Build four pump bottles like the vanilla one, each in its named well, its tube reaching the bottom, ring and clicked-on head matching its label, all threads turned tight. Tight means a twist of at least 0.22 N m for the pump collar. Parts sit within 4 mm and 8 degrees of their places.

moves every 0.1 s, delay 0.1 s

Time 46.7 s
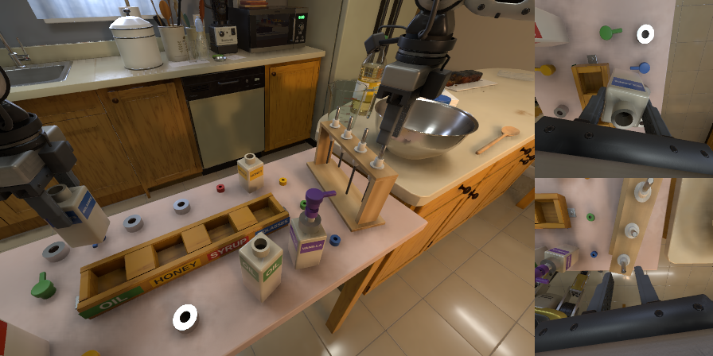C540 R555551337500600500574500567034e604502285 L419570311499600500476500597052e379511249

L551495514500495499500e525490532
R500500500 L551495515501495499500e528492532
R500501500500501500500 L550497515501495500500e531493531
L551498515500495500500e534494530
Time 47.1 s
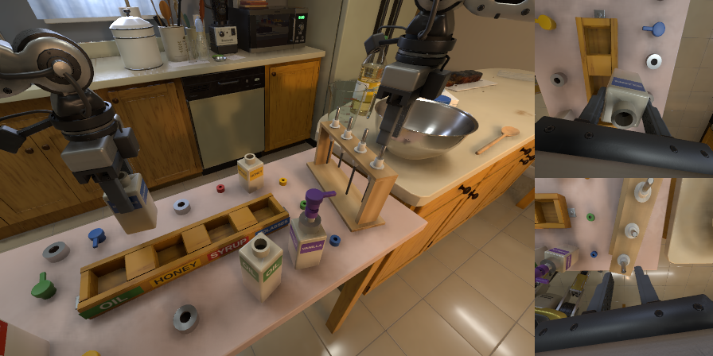C540 R555551337500600500574500567034e604502285 L441569317500600500469500595052e390507263

L551499515500495500500e537495529
L551499515500495500500e539497527
L551500514501495500500e541497524
L551501514501495500500
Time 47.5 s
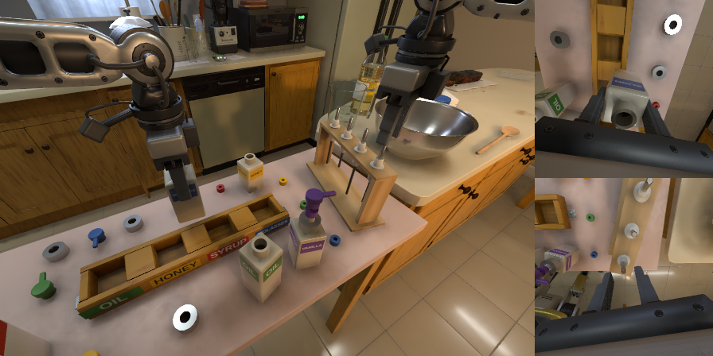C540 R555551337500600500575500567034e604502285 L463568324500600499461501592052e407505276

L551502514500495499500
L550504515500495499500
L548506514501495500500
L544508513501495500500
